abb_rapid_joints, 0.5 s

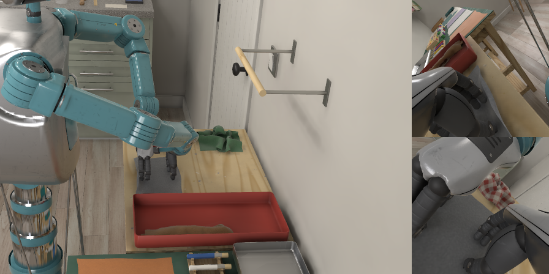R joints 70 1 -105 55 110 -36 -53, 447 88 19, 0 0 -100, -3 100 0, 34, tips 15 23 124, 21 71 126, 4 71 126. L joints 85 32 -131 102 87 -12 -24, 350 84 19, 0 0 -100, -3 100 0, 34, tips 15 -22 125, 21 -71 125, 4 -71 125. Torso joints 389. Base. Camera 240 -1553 1019, 17 87 -46, 99 -15 8
T_ROB_R: MoveAbsJ [70.2,1.1,-105.4,55.4,110.4,-35.9,-53.3], vmax, fine, tool0;
T_ROB_R: g_MoveTo 33.7;
T_ROB_R: Set_thumb [15.1,22.6,124.1];
T_ROB_R: Set_index [21.4,71.1,125.6];
T_ROB_R: Set_middle [4.1,71.4,125.6];
T_ROB_L: MoveAbsJ [84.7,32.3,-130.8,102.2,86.5,-12.1,-23.8], vmax, fine, tool0;
T_ROB_L: g_MoveTo 33.9;
T_ROB_L: Set_thumb [14.8,-22.4,124.6];
T_ROB_L: Set_index [21.2,-71.1,125.2];
T_ROB_L: Set_middle [3.9,-71.4,125.4];
Set_torso [389.0];
Set_base [0.0,0.0,0.0];

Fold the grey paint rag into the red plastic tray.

T_ROB_R: MoveAbsJ [69.6,0.9,-105.1,54.5,110.4,-35.9,-54.1], vmax, fine, tool0;
T_ROB_R: g_MoveTo 33.8;
T_ROB_R: Set_thumb [15.4,23.1,124.2];
T_ROB_R: Set_index [21.3,71.2,125.6];
T_ROB_R: Set_middle [4.1,71.5,125.6];
T_ROB_L: MoveAbsJ [83.9,32.2,-130.4,101.5,86.9,-12.1,-24.7], vmax, fine, tool0;
T_ROB_L: g_MoveTo 34.0;
T_ROB_L: Set_thumb [15.1,-23.0,124.6];
T_ROB_L: Set_index [21.2,-70.3,126.0];
T_ROB_L: Set_middle [3.9,-70.7,125.3];
Set_torso [389.9];
Set_base [0.0,0.2,0.0];
